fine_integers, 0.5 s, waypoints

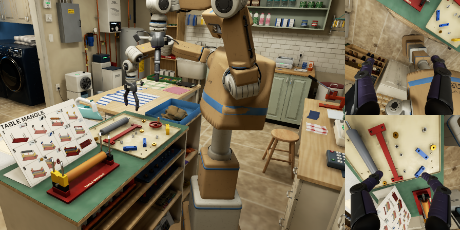R 496 -223 220, 0 0 -100, -65 76 0, 89, tips 0 -53 146, 0 53 147. L 339 231 521, 0 0 -100, 0 -100 0, 126, tips 0 75 146, 0 -74 147. Base. Camera 320 1140 725, -5 -93 -38, -100 3 4
49624,-22333,21960,10862,-29476,47,8914,0,-5313,14598,0,5261,14684,33917,23076,52094,31415,0,-12,12610,0,7455,14602,0,-7404,14655,0,0,0

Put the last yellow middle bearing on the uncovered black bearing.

46106,-23872,20203,9275,-29977,67,8952,0,-5340,14596,0,5299,14680,34037,23244,52035,31403,10,-46,12610,0,7455,14602,0,-7404,14655,26,38,3
